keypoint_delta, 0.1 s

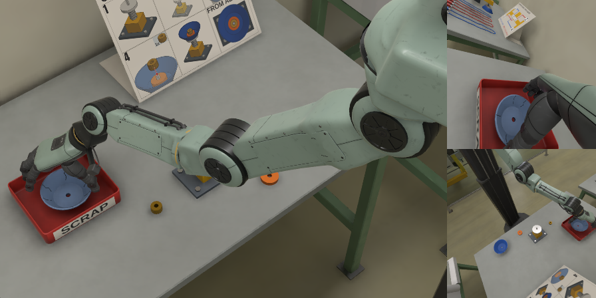R -381 1388 1002, 0 100 0, -100 0 6, 115, tips 19 -18 144, 27 132 146, 5 131 147, -16 132 143. Base. Camera 1442, -1 78 62, 100 1 0

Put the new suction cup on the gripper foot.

R500465500500500499500500501t500497498i500502498m500503498r500503498 B500500500
